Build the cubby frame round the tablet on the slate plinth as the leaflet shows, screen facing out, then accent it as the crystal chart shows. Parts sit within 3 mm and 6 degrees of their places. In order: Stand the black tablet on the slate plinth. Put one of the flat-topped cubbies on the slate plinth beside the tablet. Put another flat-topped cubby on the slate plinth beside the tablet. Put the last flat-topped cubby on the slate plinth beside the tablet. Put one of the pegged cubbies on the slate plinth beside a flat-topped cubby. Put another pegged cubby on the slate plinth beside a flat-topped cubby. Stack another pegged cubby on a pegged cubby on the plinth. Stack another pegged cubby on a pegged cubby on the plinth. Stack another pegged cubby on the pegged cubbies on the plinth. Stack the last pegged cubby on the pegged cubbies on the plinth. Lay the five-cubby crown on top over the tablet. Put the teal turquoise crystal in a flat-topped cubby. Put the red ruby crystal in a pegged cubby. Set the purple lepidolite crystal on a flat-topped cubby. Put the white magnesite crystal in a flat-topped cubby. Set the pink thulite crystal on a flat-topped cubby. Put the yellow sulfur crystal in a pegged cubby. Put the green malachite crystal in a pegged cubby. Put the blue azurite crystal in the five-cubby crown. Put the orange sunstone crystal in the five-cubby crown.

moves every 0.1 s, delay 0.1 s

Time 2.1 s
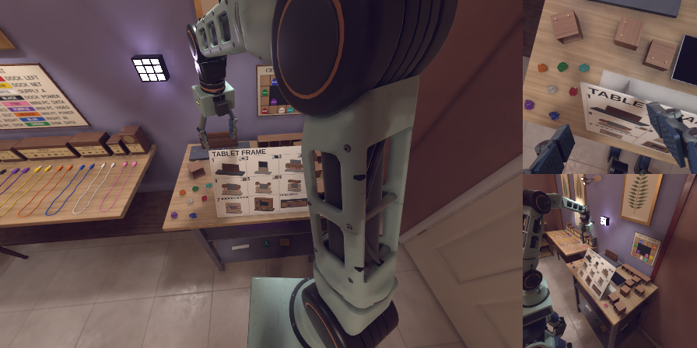C548 R465592375488598514578501562081e517508289

R501506539504485503500
R500505525502492502500
R500503513502496501500
R500501505
hold
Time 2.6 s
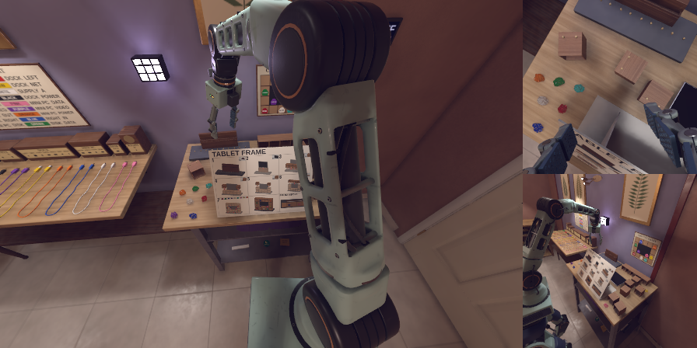C549 R465595391482597516564500577081e517515302

hold
hold
B501503500
B505510500
R499501500 B509518500
B511523500
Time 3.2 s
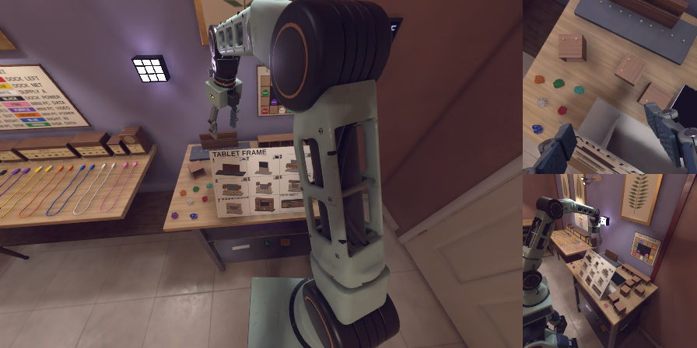C548 R465594391481597516564500577081e516515303

B510522500
B508516500
B504508500
hold
hold
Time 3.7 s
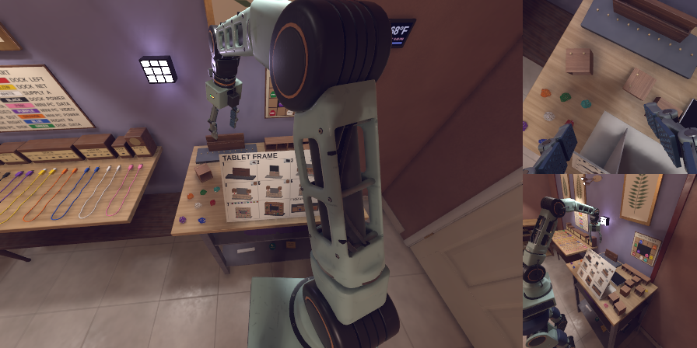C549 R465595391482597516564500577081e517515301

hold
hold
hold
hold
R509497500500507500500
R519494500500514500500
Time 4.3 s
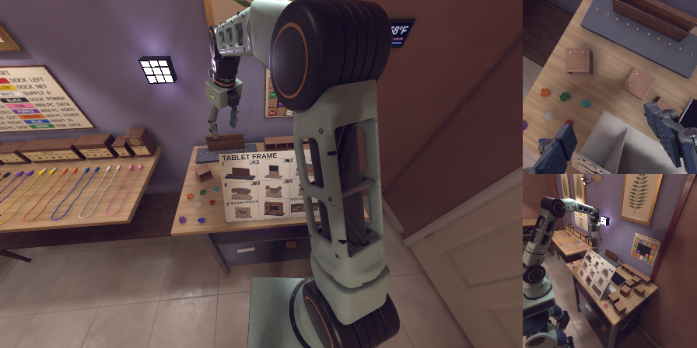C549 R466595391482597516565500576081e517514301

R527492500500521500500
R531494501500526500500
R534497501500529500500
R535501500500530500500
R533503500500527500500
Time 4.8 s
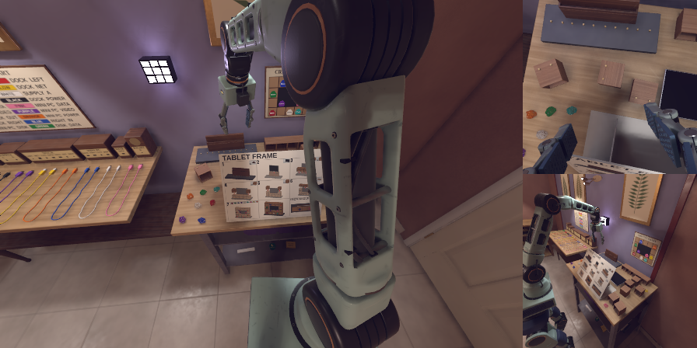C549 R482592391490597523592500539081e520510294

R529505500499522500500
R521506501499515500500
R514505501500509499500
R507502500500504499500
hold
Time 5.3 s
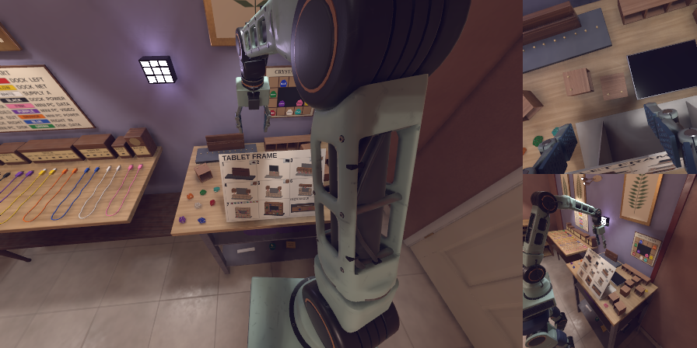C549 R494594391498597524600500509081e521509292

hold
R500501500500500500500
hold
R502500501500501500500
R510503506499505500500
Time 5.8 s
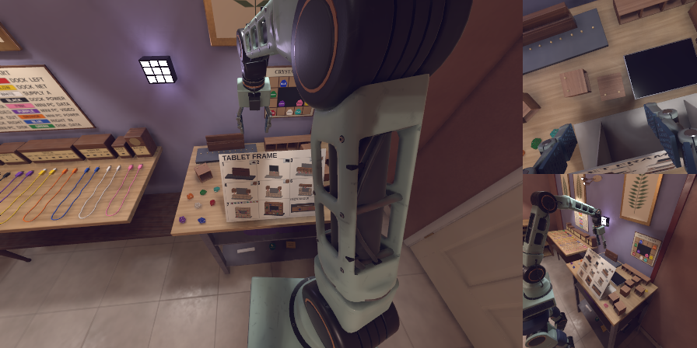C548 R494594391498597524600500508081e521509292

R521507512498510501510
R529515517498516502500
R534522519497522502517
R533532518496527503500
R531538517497530504512
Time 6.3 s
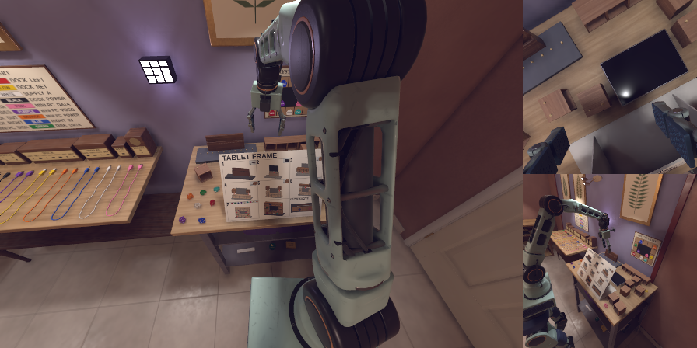C548 R509604400502598519596503473100e521514303

R528541515497530504500
R525542514497531504511
R523546513498531504500
R521548512499531505511
R519547510500530505500
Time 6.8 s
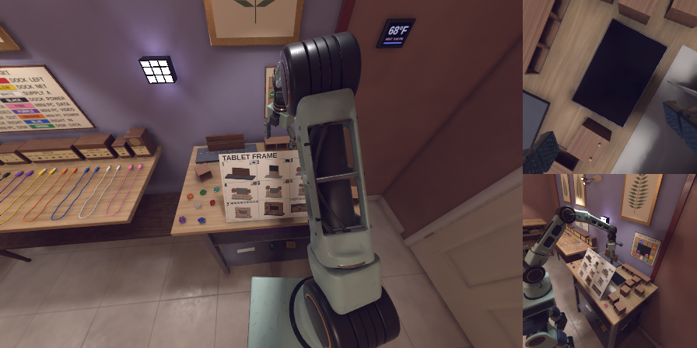C549 R522626407503599512569507428118e520524315

R518548509500530505511
R515550508500529505500
R513550508501527505508
R510546507502522504500
R508539505501516503500
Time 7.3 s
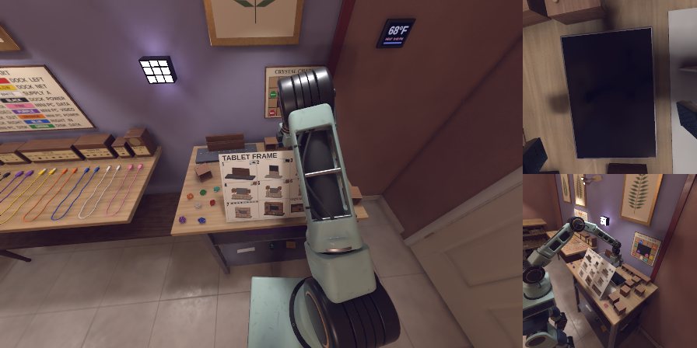C549 R531656412499599511517511402138e521540329

R506528503501509501500
R504518502501505501500
R501508500
hold
hold
